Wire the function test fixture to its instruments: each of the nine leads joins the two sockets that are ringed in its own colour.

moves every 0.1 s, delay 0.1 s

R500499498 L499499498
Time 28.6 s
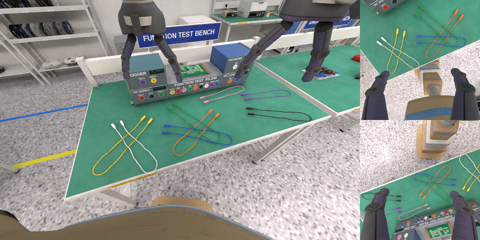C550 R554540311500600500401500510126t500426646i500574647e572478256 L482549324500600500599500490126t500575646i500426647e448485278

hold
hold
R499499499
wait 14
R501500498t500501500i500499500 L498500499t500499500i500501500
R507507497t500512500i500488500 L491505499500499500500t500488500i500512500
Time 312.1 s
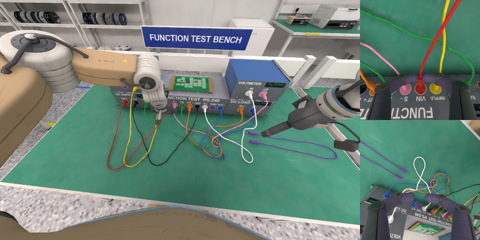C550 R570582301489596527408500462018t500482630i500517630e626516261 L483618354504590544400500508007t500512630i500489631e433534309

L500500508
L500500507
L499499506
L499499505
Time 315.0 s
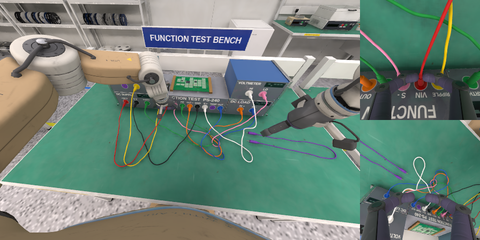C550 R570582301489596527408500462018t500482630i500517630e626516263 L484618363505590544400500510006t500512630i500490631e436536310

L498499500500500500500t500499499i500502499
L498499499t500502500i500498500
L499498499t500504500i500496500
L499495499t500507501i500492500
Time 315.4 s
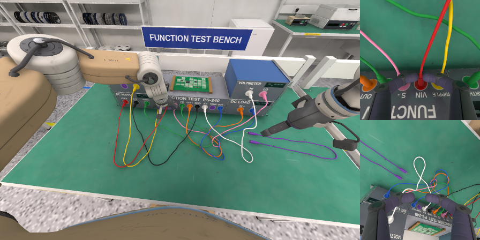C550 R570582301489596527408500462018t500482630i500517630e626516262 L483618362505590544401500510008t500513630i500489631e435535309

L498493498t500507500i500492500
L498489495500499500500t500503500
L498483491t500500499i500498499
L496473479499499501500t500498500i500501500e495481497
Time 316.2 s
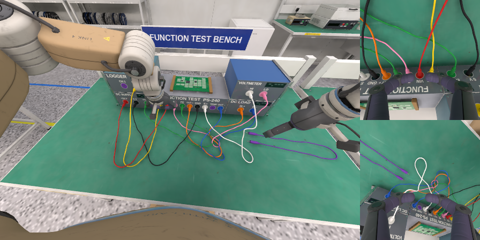C550 R573582300489596527408500461018t500482630i500517630e627516260 L481602345504590543401500511019t500518630i500482631e430522306

R528505500500487501500e519512473 L484481438496502501500e489464483
R532508503500482502500e519515473 L477483440496502501500e485465480
R532512506501479503500e516519477 L469484448495502501500e476471480
R527518511502478503500 L458487468495502501500e459485482
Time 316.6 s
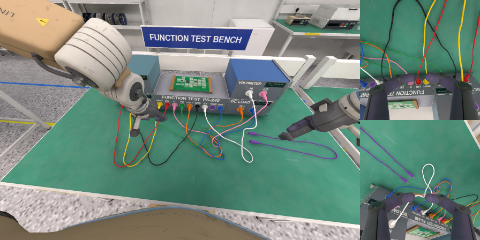C550 R585586302480595523418497443018t500482630i500517630e634521249 L473594321505592539401500514019t500518630i500482631e425505299

R520523516502478502500 L449490490496502501500e443499484
R511527521503478502500 L439493505496502501500e431511480
R502528523504479503500 L434496510496502501500e429519475
R495530521505479504500 L433501506496502501500e434525470
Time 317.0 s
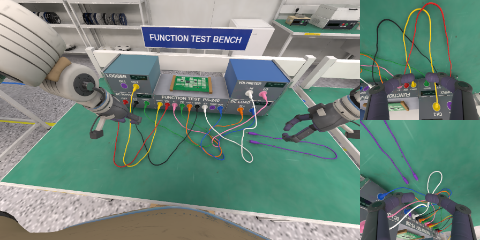C550 R593596309469593518439495421018t500482630i500517630e637528247 L451590318506594534401500517019t500518630i500482631e402503291

R492531519505478504500 L434504502497502501500e441528466
R489530515505480504500 L444507504498501501500e457527471
R487529511505481504500 L454509509498501501500
R488524506505487503500 L466508511
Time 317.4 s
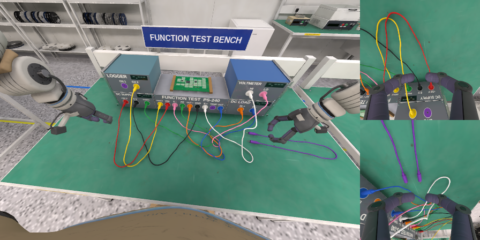C550 R590610317459590512466497406018t500482630i500517630e635533255 L427593321507595530402501520019t500518630i500482631e377515277

R490518502503493502500 L476506510
R494509500 L487503506500500501500
hold
L500499499
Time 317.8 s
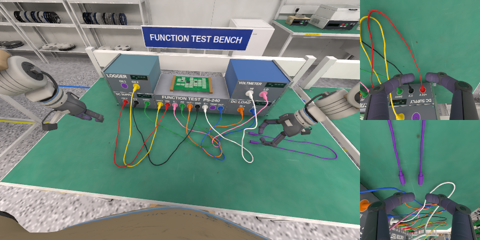C550 R586616318455589511475500403018t500482630i500517630e633536259 L418596324506596529402500520019t500518630i500482631e372521273

hold
hold
hold
L501498499
R499498499 L502498499
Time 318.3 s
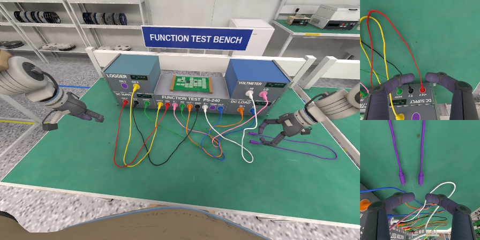C550 R586616318455589511475500403018t500482630i500517630e633536259 L418596324506596529402500520019t500518630i500482631e372521273

hold
hold
hold
R503510497500499500500
R506520496
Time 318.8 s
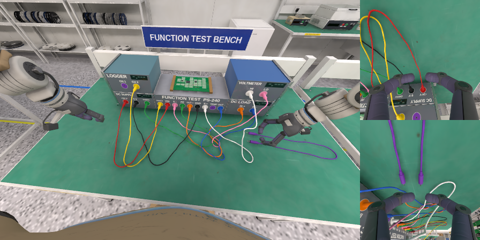C550 R586616318455589511475500403018t500482630i500517630e633536259 L418596324506596529402500520019t500518630i500482631e372520273

R507525496
R505525497
R503520497
R501514498
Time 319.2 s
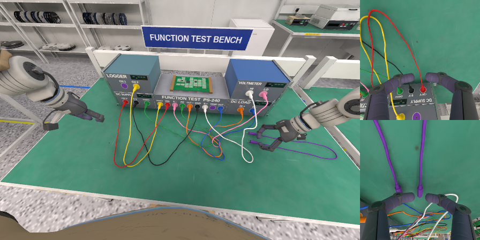C550 R588626317455589510476499403018t500482630i500517630e633541260 L418596324506596529402500520019t500518630i500482631e372520273

R500506499501500500500
hold
hold
Rt500499501
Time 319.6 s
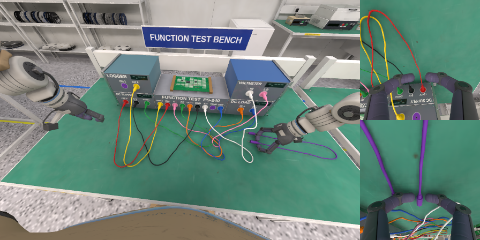C550 R589630317455589511476500403018t500483629i500517630e633543260 L418596324506596529402500520019t500518630i500482631e372520273

Rt500504501i500496501
hold
Ri500496501
Rt500503500i500495500
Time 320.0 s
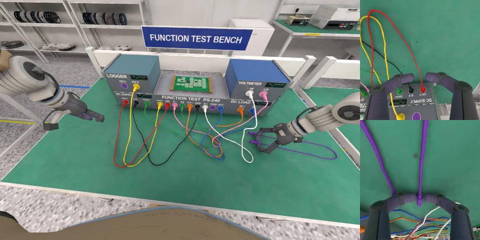C550 R589630317455589511476500403011t500486630i500514630e633543260 L418596325506596529402500520019t500518630i500482631e372520273

Rt500503500i500495500
Rt500499499i500498499
Rt500506495i500487492
Rt500513491i500478484
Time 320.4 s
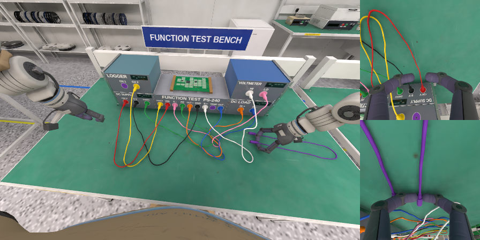C550 R589630317455589511476500403008t500487629i500511630e633543260 L418596325506596529402500520019t500518630i500482631e372520273

Rt500517488i500475480
Rt500514492i500479485
Rt500510495i500483490
Rt500507498i500488495
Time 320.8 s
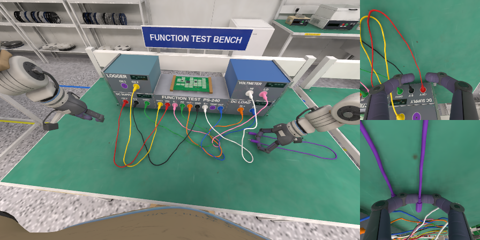C550 R589630317455589511476500403001t500490627i500508628e633543260 L418596324506596529402500520019t500518630i500482631e372520273

Ri500489495
Ri500488494
R500498499
R500497499
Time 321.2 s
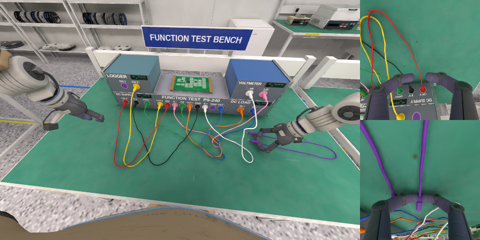C550 R589630317455589511476500403002t500490629i500508629e633543260 L418596324506596529402500520019t500518630i500482631e372520273

R500493499
R500486498
R501477495499502500500
R503467489498507499500
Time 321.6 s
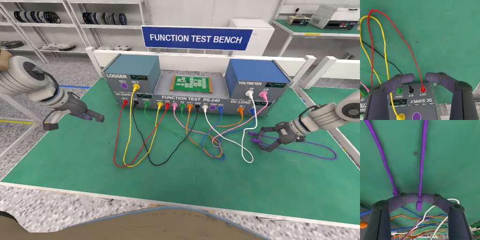C550 R589626316455589511476500403002t500490629i500508629e633542259 L418596324506596529402500520019t500518630i500482631e372520273

R503459481497513497500t500509495i500486491
R503454470496518496500t500511494i500483489
R496452463496521496500t500513492i500480486e511483467
R480455463496523496500t500514491i500478484
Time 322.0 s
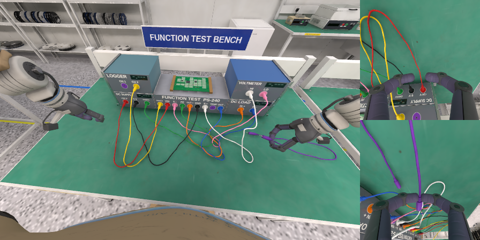C550 R590609307462591516456498410001t500490629i500508629e638536249 L418596324506596529402500520019t500518630i500482631e372520273

R464463472496523497500t500516489i500475481
R450471488496523497500t500518488i500473479
R442482503497523497500
R436493511498523498500
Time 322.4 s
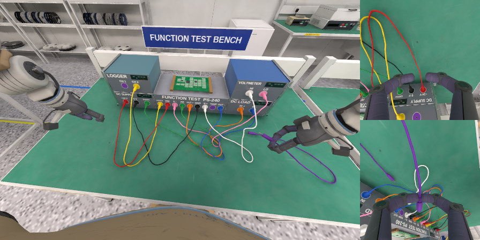C550 R575595300474594524428498430000t500491628i500508629e637528248 L418596325506596529402500520019t500518630i500482631e372520274

R436502515499523499500e439472566
R441510517500523500500
R451515524501523500500
R460519537501524500500
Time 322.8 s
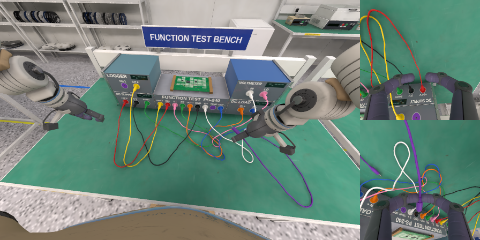C550 R550597307485594529410499457000t500491628i500508629e614516275 L418596324506596529402500520019t500518630i500482631e373520273

R474521547502524500500
R488524553503524500500
R499526551504522500500e471522516
R505529543505519501500e477522512
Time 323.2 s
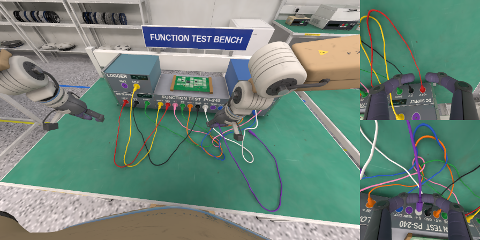C550 R540607327497594534401501490000t500491628i500508629e592521289 L419596324506596529402500520019t500518630i500482631e373520273

R506528534505516501500e483522509
R505524524503511500500
R504517515502506500500
R504508506
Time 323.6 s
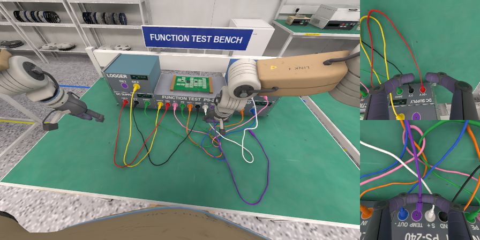C550 R541618340504593538400500509000t500491628i500508629e583530293 L419596324506596529402500520019t500518630i500482631e373520273

Rt500515490i500476483
Rt500511493i500480487
Rt500508496i500485492
Rt500508496i500486493
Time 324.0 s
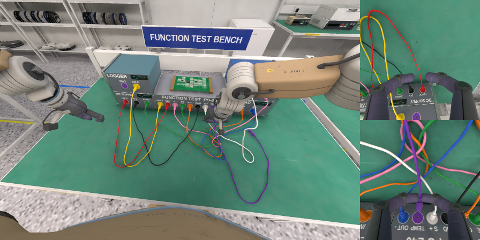C550 R542620341504592538401500510001t500491629i500508630e583532293 L419596324506596529402500520019t500518630i500482631e373520273

Ri500486492
R502499499
hold
hold
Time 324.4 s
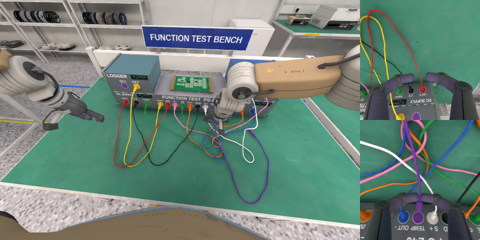C550 R542620341504592539401500510001t500490630i500508631e583532293 L419596324506596529402500520019t500518630i500482631e373520273

hold
R503496505
R504494511500499500500
R504495515
R503498515
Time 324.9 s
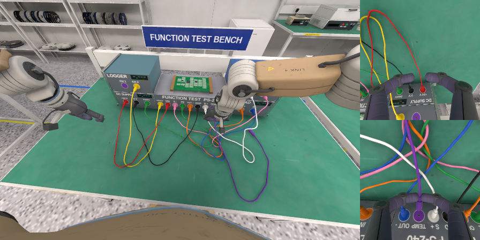C550 R543619343504592539400500510001t500490630i500508631e583531293 L419596324506596529402500520019t500518630i500482631e373520273

R502500513
R501501510
R502500508
R502500507
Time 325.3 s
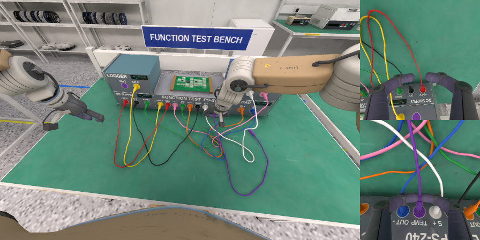C550 R544619349504592538400500509001t500490630i500508631e581533293 L419596324506596529402500520019t500518630i500482631e373520273

R501499506
R501499505
R502498507t500511493i500482489
R502499508t500513491i500480486
